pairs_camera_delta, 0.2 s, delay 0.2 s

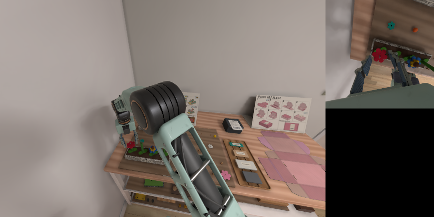R -205 213 685, 0 82 58, 93 -21 30, 60. Base. Camera 720, 0 -82 -58

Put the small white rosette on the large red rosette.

position x=+29 y=-46 z=-30
